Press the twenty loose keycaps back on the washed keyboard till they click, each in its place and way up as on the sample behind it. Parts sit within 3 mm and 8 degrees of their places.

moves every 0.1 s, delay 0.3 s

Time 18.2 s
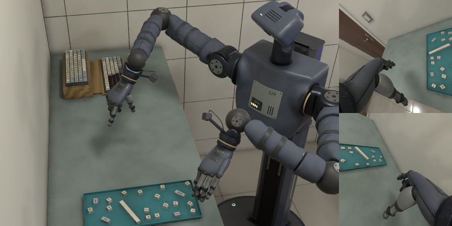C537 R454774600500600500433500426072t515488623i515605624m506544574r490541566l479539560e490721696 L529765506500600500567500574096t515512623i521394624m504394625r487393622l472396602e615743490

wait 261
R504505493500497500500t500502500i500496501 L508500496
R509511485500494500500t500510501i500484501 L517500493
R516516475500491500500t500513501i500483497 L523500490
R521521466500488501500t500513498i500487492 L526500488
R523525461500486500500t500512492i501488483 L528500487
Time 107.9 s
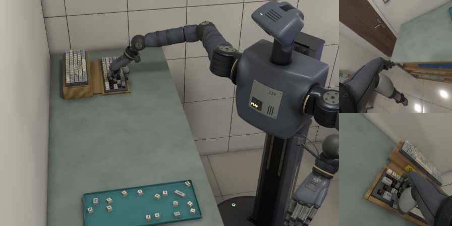C537 R438816722500600500401500485006t517532607i518563608m507543570r490541560l478539555e540752727 L593765477500600500567500574096t515512623i521394624m504394625r487393622l472396602e686741505

R501484493r500500502
R502483477500499500500l500500502
R502486459500498500500t500498500i500502500r500501501
R502490449500497500500e495492500
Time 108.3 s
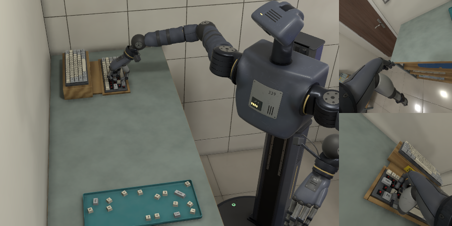C537 R438813722500600500401500485006t517532607i518562608m507544574r490539564l479539558e540750727 L593765477500600500567500574096t515512623i521394624m504394625r487393622l472396602e686741505

R502493446500497500500e491494499
R502496446500497500500e488497498
R502498446500497500500e484498497
R502499446499497500500e481499496
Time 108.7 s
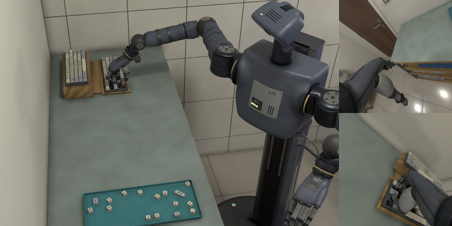C537 R439808703499600500402500482008t517530607i518564608m507544574r490540566l479539560e539746728 L593766477500600500567500574096t515512623i521394624m504394625r487393622l472396602e686742505

R502500445500497500500e477503494
R502500445500497500500
R502500445499497500500
R503500446499497500500
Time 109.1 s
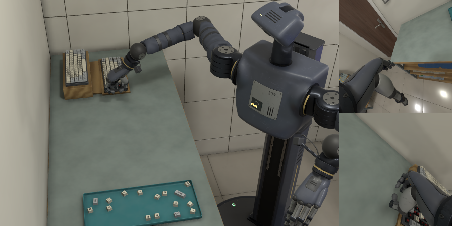C537 R440807680499600500403500477009t517530607i518564608m507544574r490540566l479539560e530746726 L593765477500600500567500574096t515512623i521394624m504394625r487393622l472396602e686742505

R503500446500497500500
R502500445500497500500
R502500445500497500500
R502500446500497500500
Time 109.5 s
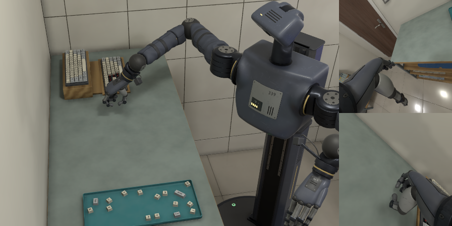C537 R441807655499600500404499473009t517530607i518564608m507544574r490540566l479539560e516745720 L593765477500600500567500574096t515512623i521394624m504394625r487393622l472396602e686741505

R502500446500497500500
R503500446500496500500
R503499446500496500500
R502499445499497500500
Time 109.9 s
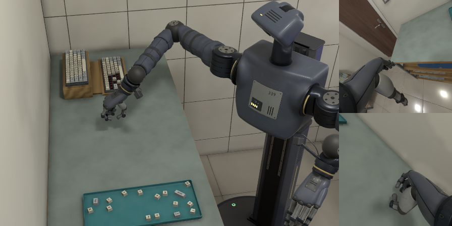C537 R442807631499600501405499468009t517530607i518564608m507544574r490540566l479539560e498744709 L593765477500600500567500574096t515512623i521394624m504394625r487393622l472396602e686741505

R502500446500497500500
R502500446500497500500e470493453 Le500501500
R503500446500497500500e474493450
R503499445500497500500e478494450
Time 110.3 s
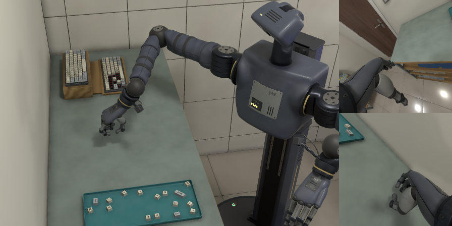C537 R443807607499600500407500463009t517530607i518564608m507544574r490540566l479539560e483742691 L593765477500600500567500574096t515512623i521394624m504394625r487393622l472396602e686741505

R503500446499497500500e482497449
R502499446499497500500e486498449
R502500446500497500500e490498448
R502501446500497500500e493500448
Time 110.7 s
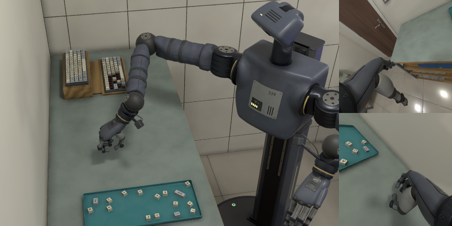C537 R444807583500600501409500459009t517530607i518564608m507544574r490540566l479539560e473739669 L593765477500600500567500574096t515512623i521394624m504394625r487393622l472396602e686742505

R502501446500497501500e498500449
R503505446499497501500e501502449 Le500501499
R502509448499497500500e504506450
R502513451499497500500
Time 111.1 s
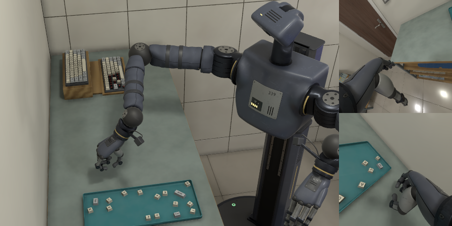C537 R445807559500600501411501455009t517530607i518564608m507544574r490540566l479539560e470739646 L593765477500600500567500574096t515512623i521394624m504394625r487393622l472396602e686742505

R502517456
R502514467500498501500
R501509479
R500504491
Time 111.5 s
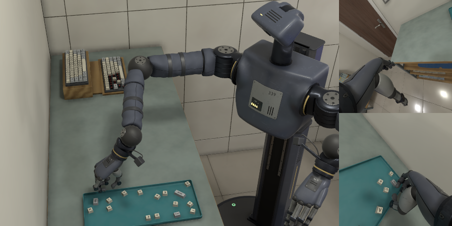C537 R446813534500600500413500451009t517530607i518564608m507544574r490540566l479539560e472743624 L593765477500600500567500574096t515512623i521394624m504394625r487393622l472396602e686742505

R499501498
hold
R500500500
hold
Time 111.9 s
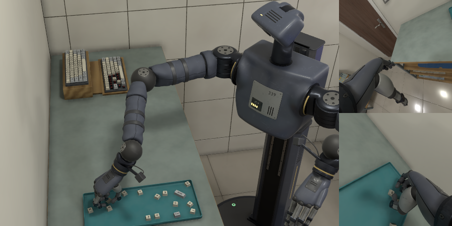C537 R446815528499600501413500450009t517530607i518564608m507544574r490540566l479539560e474745618 L593765477500600500567500574096t515512623i521394624m504394625r487393622l472396602e686742505

hold
hold
R501504501499499499500
R501508501
R501510500
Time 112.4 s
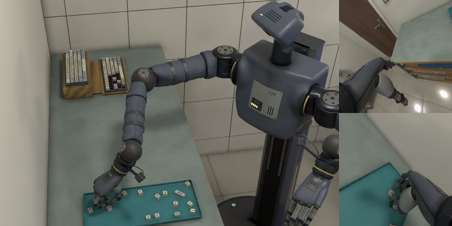C537 R446815528499600500413500450009t517530607i518564608m507544574r490540566l479539560e474745618 L593765477500600500567500574096t515512623i521394624m504394625r487393622l472396602e686742505

R500509500
R500507500
R500504500
hold
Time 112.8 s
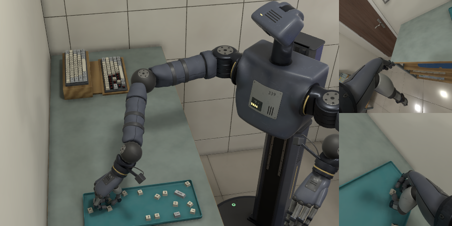C537 R447819528500600500414500449009t517530607i518564608m507544574r490540566l479539560e474747618 L593765477500600500567500574096t515512623i521394624m504394625r487393622l472396602e686742505

hold
Rt500504500i500496500
Rt500505500i500495500
Ri500495500
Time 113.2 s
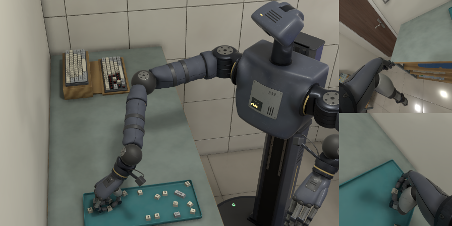C537 R446820528500600500414500449009t517530607i518564608m507544574r490540566l479539560e475748618 L593765477500600500567500574096t515512623i521394624m504394625r487393622l472396602e686742505

Ri501495500
Rt500499499i500498499m500500499
Rt501502497i501496497m500500498r500500498l500501498
Rt501505496i501494496m500500497r500500497l501500497
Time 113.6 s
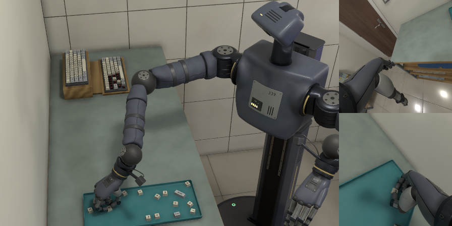C537 R446820528500600500414500449003t517534607i518560609m507544574r490540566l479539560e475748618 L593765477500600500567500574096t515512623i521394624m504394625r487393622l472396602e686742505

Ri501495497m500500497l501501497
Rt500506497i501493497m500500497r500500497l501501497
Rm500500497r500500497
Rm500500497r500500497l500500498
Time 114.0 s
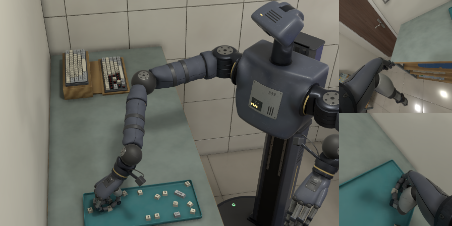C537 R446820528500600500414500449004t518533606i518559608m507544571r490540563l479540556e475748618 L593765477500600500567500574096t515512623i521394624m504394625r487393622l472396602e686742505

Rm500500497r500500497l500500498
hold
R500498501m500500497r500501497l500501498
R500491503
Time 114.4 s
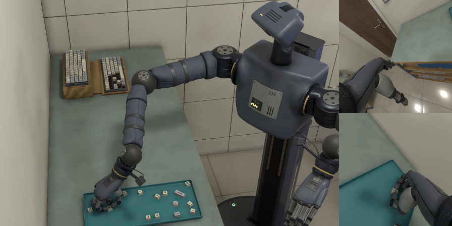C537 R446820528500600500414500449004t518533606i518559608m507544568r490540560l479540554e475748618 L593765477500600500567500574096t515512623i521394624m504394625r487393622l472396602e686742505

R499483507500502500500m500500497l500501498
R496479522500506500500m500501498r499501499e493485519
R493479538500510500500e490483530
R491481548500513500500
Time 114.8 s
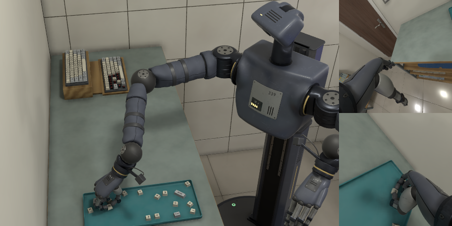C537 R446816529500600500413500450004t518533606i518559608m507544564r491541557l478541552e474746620 L593766477500600500567500574096t515512623i521394624m504394625r487393622l472396602e686742505

R490484552500515499500
R490490553500515499500
R490496554501515500500e498494541
R490499554501515500500 Le501499500
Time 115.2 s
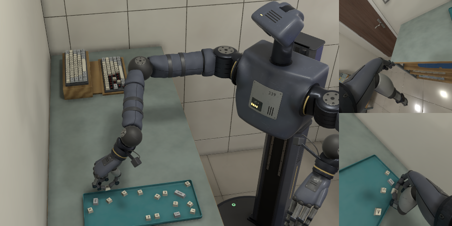C537 R443808548500600499406499467004t518533606i518559608m507545563r490542556l478541551e470740636 L593765477500600500568500574096t515512623i521394624m504394625r487393622l472396602e686742505

R490500554501516499500
R490500554500516500500
R490501555500515500500
R490500554501515500500
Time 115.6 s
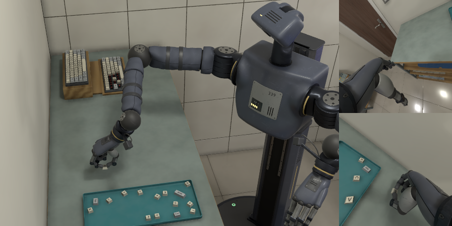C537 R438807572500600499400500490004t518533606i518559608m507545563r490542556l478541551e470738654 L593765477500600500567500574096t515512623i521394624m504394625r487393622l472396602e686741505

R490500554501515499500
R491500554500515499500
R493500554500516500500
R494500554501516500500
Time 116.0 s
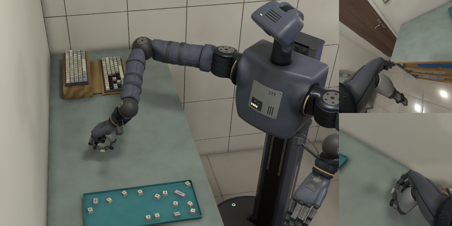C537 R434807596500600499401500513004t518533606i518559608m507545563r490542556l478541551e473740671 L593765477500600500567500574096t515512623i521394624m504394625r487393622l472396602e686742505

R494500554501515500500
R494500554501515500500
R495500555500515500500
R496500555500515500500
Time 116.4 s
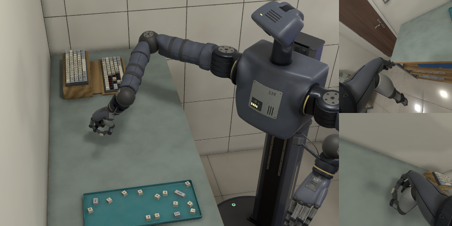C537 R431807620500600499407500536004t518533606i518559608m507545563r490542556l478541551e480741687 L593765477500600500567500574096t515512623i521394624m504394625r487393622l472396602e686742505

R497500555500516500500
R498500554501516500500
R499500554501515500500e523505523
R500500554500515500500e524507522
